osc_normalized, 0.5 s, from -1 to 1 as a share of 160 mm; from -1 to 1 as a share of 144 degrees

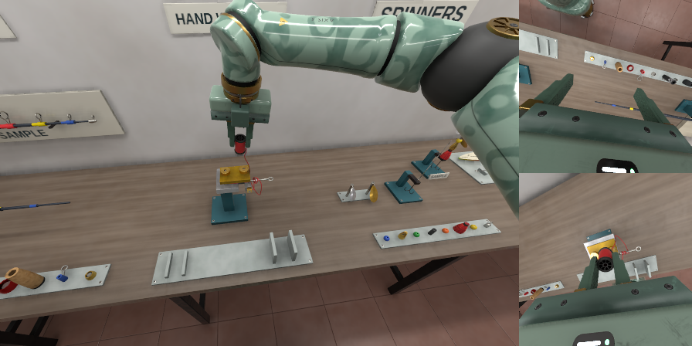R 552 -19 256, 15 7 -99, -11 -99 -9, 25. L 374 431 283, 0 0 -100, 0 100 0, 110. Base. Head -8 45. Camera 177 -11 524, 70 -10 -71, -14 -99 0

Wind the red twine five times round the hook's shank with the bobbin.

[-0.272, 0.137, 0.737, -0.038, -0.141, 0.304, 0.72, 0.000, 0.000, 0.000, 0.000, 0.000, 0.000, -1.00, 0.000, 0.000, 0.000, 0.000, 0.000]
